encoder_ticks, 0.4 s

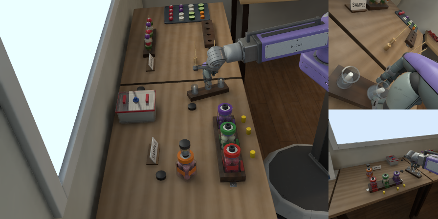R joints 11 86 35 -37 -88 94, 543 -210 68, 0 0 -100, -23 -97 0, 25, tips 15 23 122, 23 63 123, 6 64 123, -8 28 68, -16 30 58. Torso joints 684. Base. Camera 1130 1054 1071, -21 -74 -64, -93 34 -9
2175,3027,35,1628,1044,3119,25,15,23,122,23,63,123,6,64,123,-8,28,68,-16,30,58,684,0,0,2048

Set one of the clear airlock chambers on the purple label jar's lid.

2133,3082,30,1628,989,3100,10,16,35,119,23,58,122,6,58,121,-8,29,64,-16,31,57,684,0,0,2048
